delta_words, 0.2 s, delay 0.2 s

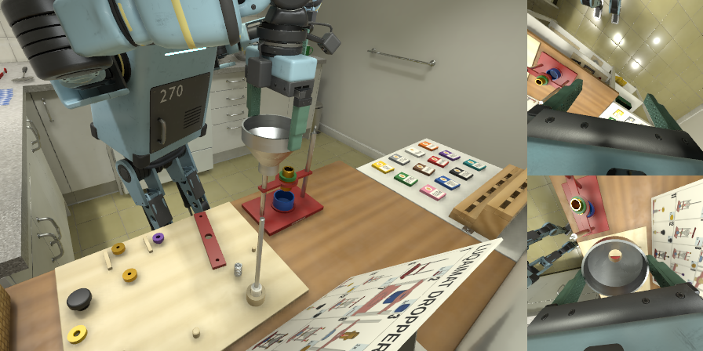R 27 187 420, 0 100 0, 59 0 -81, 104. L 106 139 889, 0 100 0, 49 0 87, 110. Base. Camera 488, 4 56 83, 100 -6 0

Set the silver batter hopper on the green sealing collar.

R right 39 up 24 away 89 tipaway 0 close 8 L right 0 B500500500
